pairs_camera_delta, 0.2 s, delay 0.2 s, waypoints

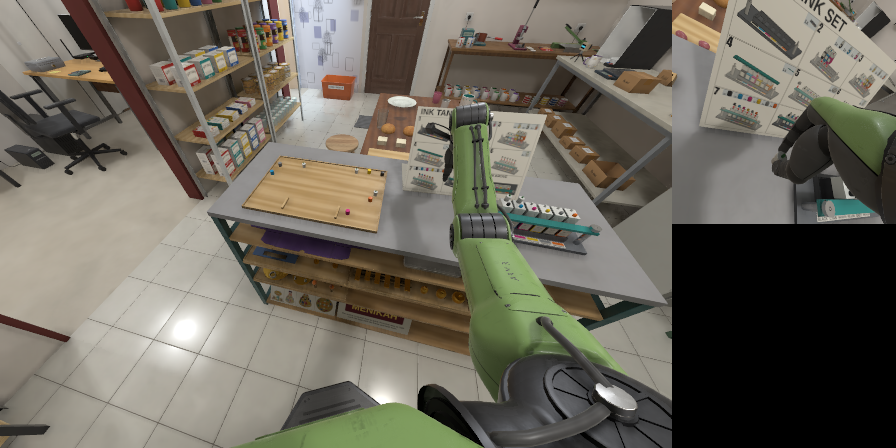R 358 -157 723, -2 75 66, 61 -52 60, 4, tips 15 34 124, 16 60 125, 7 45 66, -10 41 58. Base. Camera 584, 0 -66 -75

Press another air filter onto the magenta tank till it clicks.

position x=+110 y=+10 z=-38 rotation rx=+2.2 ry=+11.7 rz=+9.9 grip=-4 thumb thumb_x=+1 thumb_y=+6 thumb_z=-2 index index_x=+0 index_y=-6 index_z=-1 middle middle_x=+0 middle_y=+0 middle_z=+0 ring ring_x=+0 ring_y=+0 ring_z=+0 | base forward=+0 left=+0 turn_left=+0.0
